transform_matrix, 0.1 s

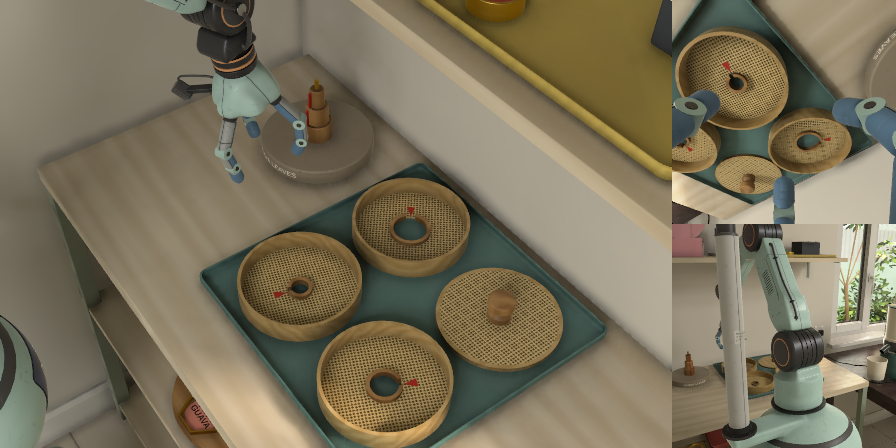R 500 14 221, 15 -11 -98, 95 29 11, 87, tips 0 -59 147, 41 24 147, -41 24 147. Base. Camera -1 -855 1122, 40 55 -73, 81 -59 0
matrix: -0.272 0.951 0.147 0.500 0.950 0.289 -0.114 0.014 -0.150 0.108 -0.983 0.221; gripper: 0.087; thumb: 0.000 -0.059 0.147; index: 0.041 0.024 0.147; middle: -0.041 0.024 0.147
base: 0.000 0.000 0.000

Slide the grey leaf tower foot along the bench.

matrix: -0.533 0.842 0.081 0.541 0.836 0.539 -0.103 0.047 -0.131 0.013 -0.991 0.199; gripper: 0.077; thumb: 0.000 -0.049 0.147; index: 0.039 0.023 0.147; middle: -0.039 0.022 0.147
